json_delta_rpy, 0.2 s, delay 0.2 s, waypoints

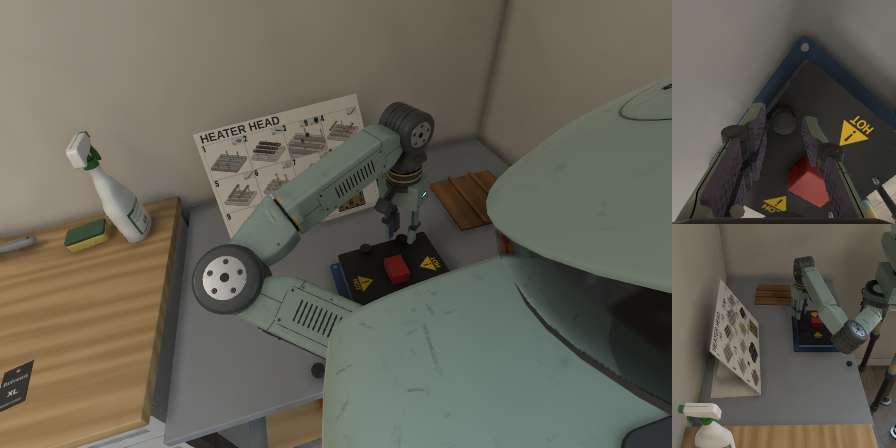R 560 -30 946, 0 0 -100, -80 -60 0, 34. Base. Camera 106 176 1459, 71 -10 -69, -25 -96 -11

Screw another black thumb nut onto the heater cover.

{"arm": {"position": {"x": 0.2, "y": -0.2, "z": 12.0}, "rotation": {"roll": 0.0, "pitch": 0.0, "yaw": 0.4}}, "base": {"forward": -0.3, "left": -0.2, "turn_left": 0.0}}
